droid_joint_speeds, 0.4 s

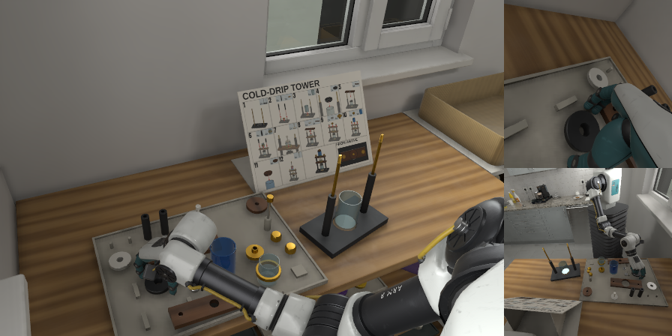R joints 23 7 78 -1 -64 12, 574 -304 27, 0 0 -100, 98 -21 0, 71, tips 15 4 125, 24 90 126, 6 90 125, -10 40 66, -22 39 60. Torso joints 372. Base. Camera 159 218 825, 29 -75 -60, -92 -38 4

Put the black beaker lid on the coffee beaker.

[0.00, 0.00, 0.00, 0.00, 0.00, 0.00, 0.49, 0.000, 0.031, 0.000, 0.000, -0.026, 0.000, 0.000, -0.026, -0.001, 0.000, 0.000, 0.000, 0.000, 0.000, 0.000, 0.000, 0.000, 0.000, 0.000]
